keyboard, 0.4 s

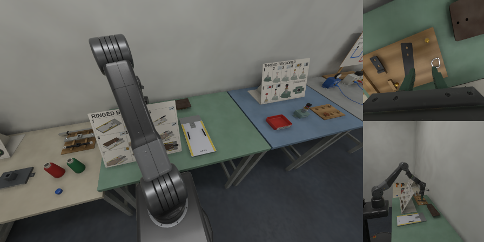R -265 652 684, 1 100 0, 100 -1 0, 39. Base. Head -14 47. Camera 721, 0 73 68, 100 0 0

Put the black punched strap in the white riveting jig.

> a38 f15 s4 e3 z3
